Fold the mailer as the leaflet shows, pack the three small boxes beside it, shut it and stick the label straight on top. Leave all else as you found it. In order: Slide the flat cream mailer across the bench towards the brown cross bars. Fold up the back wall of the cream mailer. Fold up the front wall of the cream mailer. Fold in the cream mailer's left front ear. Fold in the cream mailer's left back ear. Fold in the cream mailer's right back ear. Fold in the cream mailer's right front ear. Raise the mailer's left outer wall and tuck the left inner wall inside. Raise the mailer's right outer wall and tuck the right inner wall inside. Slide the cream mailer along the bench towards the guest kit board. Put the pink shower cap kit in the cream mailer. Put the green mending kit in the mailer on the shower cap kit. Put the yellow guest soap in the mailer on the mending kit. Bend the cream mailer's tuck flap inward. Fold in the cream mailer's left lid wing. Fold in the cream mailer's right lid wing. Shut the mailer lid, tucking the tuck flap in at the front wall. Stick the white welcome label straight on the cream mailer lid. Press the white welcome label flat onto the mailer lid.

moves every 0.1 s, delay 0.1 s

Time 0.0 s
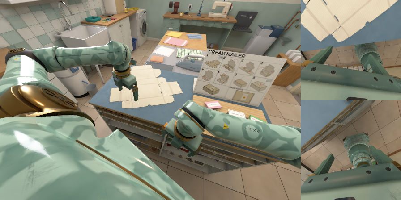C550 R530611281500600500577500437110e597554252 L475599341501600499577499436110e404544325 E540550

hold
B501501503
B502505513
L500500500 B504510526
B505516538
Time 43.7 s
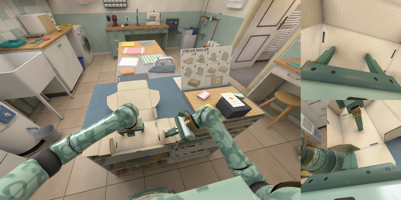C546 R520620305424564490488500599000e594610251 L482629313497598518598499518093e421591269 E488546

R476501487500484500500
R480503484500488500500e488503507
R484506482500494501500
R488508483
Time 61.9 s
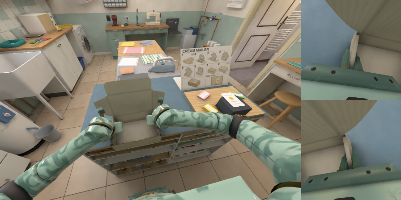C546 R511624329489587548598501521009e589586298 L458625317491587549598499520009e407599249 E488546

R503498501
hold
hold
R502505502500501499504 L497501499
R502511502 L497503499
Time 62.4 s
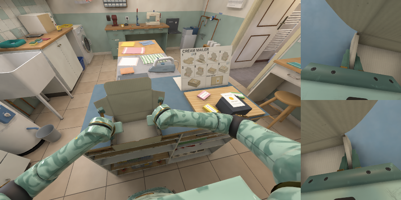C546 R511624329489587549598501520009e588586298 L458625317491587549598499520009e406599249 E488546

R503513501 L498504499
R503515501 L498505500
R503517501 L498506500
R503518501499502499504 L498507500
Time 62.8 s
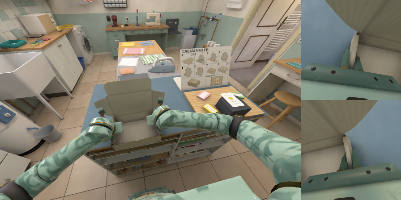C546 R510625330489586549598501521009e589586298 L458625318491586550598499520009e406599249 E488546

R503520501 L498508500
R503521501 L498509500
R503520501499502498504 L498510500
hold
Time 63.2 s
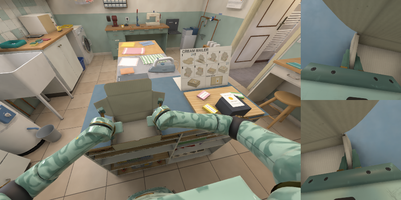C546 R510626330488586549598501521010e589587298 L458625318491586550598499520009e407599249 E488546

R503516502500502499500
hold
hold
R502508501499502499515 L499505500
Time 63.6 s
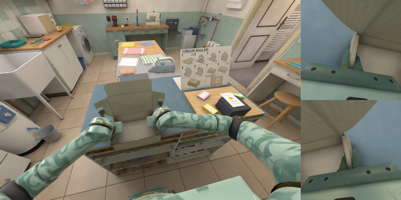C546 R510626330488586550598501521009e589587298 L458625318491586550598499520009e407599249 E488546

R501498500 L500501500
R499474501 L500500500
R499454501e495483515
R502447504500503500500e495475519 L500499499e498496502
